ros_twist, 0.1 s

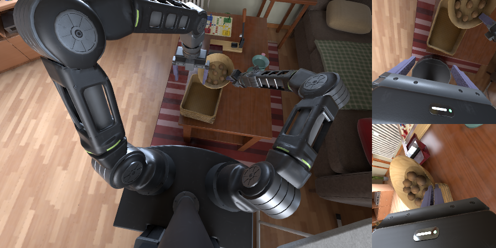R 691 -151 636, 56 36 -75, -16 -84 -52, 5. L 454 66 878, 0 0 -100, 0 -100 0, 110. Camera 2 9 1439, 39 6 -92, 17 -99 0

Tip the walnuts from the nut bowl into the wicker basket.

right_twist: {linear: {x: -0.016, y: 0.031, z: 0.006}, angular: {x: -0.26, y: -0.65, z: 0.02}}
right_gripper: {position: 0.000}
left_twist: {linear: {x: 0.000, y: 0.000, z: 0.000}, angular: {x: 0.00, y: 0.00, z: 0.00}}
left_gripper: {position: 0.110}
